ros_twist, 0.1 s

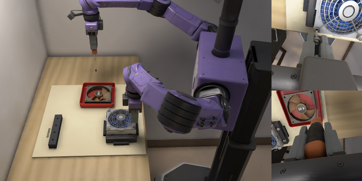R 586 -95 264, -1 1 -100, 24 -97 -1, 30. L 343 182 125, 0 0 -100, 24 -97 0, 13. Camera 196 991 948, 14 -76 -64, -98 -19 2

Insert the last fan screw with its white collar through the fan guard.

right_twist: {linear: {x: 0.000, y: 0.000, z: 0.000}, angular: {x: 0.00, y: 0.00, z: 0.00}}
right_gripper: {position: 0.020}
left_twist: {linear: {x: 0.002, y: 0.006, z: -0.035}, angular: {x: 0.00, y: 0.00, z: 0.00}}
left_gripper: {position: 0.009}
